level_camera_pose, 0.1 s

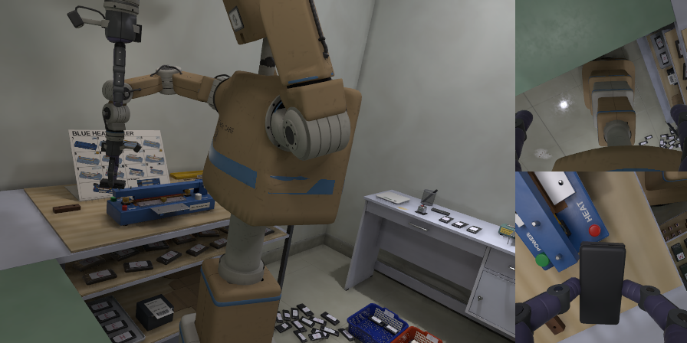R -446 420 1190, 0 100 0, 21 0 -98, 33, tips 0 -25 145, 0 24 146. L -261 73 703, 0 100 0, -36 0 93, 126, tips 0 75 146, 0 -74 147. Base. Camera 600, 4 25 97, 99 -15 0
R389605548500600500521500402033t500500500i500500500 L435518426500600500464500593126t500500500i500500500 B500500500

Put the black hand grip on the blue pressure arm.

R392606559500600500556500417019t500526489i500463482
